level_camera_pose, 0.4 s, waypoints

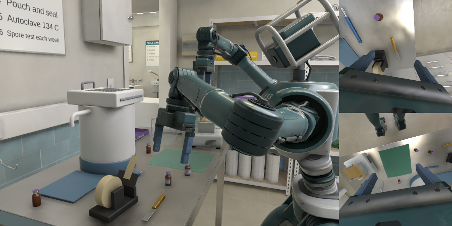R 136 80 982, -1 100 0, -36 0 -93, 107. L 3 232 674, -16 98 -12, 66 2 -75, 109. Base. Camera 379, 0 17 99, 100 -1 0
R534520495499600500464500407107 L501558418484598488566502425109 B500500500

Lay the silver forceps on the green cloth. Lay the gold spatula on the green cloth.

R527528521493600503462500407049 L496575420481596480576501435053
